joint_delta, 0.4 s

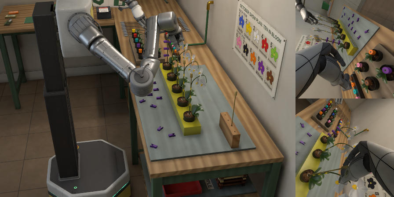R joints 41 54 -24 136 69 -80 -9, 557 -171 317, 32 -7 -94, 26 97 2, 0, tips 18 40 122, 19 62 123, 7 48 68, -11 47 60. L joints 22 109 -47 138 103 -15 -67, 462 378 220, 50 4 -87, -8 100 0, 13, tips 16 -30 123, 18 -71 124, 7 -47 80, -11 -44 71. Torso joints 812. Base. Camera 133 -1901 1163, 12 83 -54, 99 -16 -2

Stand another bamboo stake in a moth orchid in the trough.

R482494488498477512491500t499512495i502488494m500500500r500499500 L500499500500499499501499t500500500m500500500r500500500 B500500500
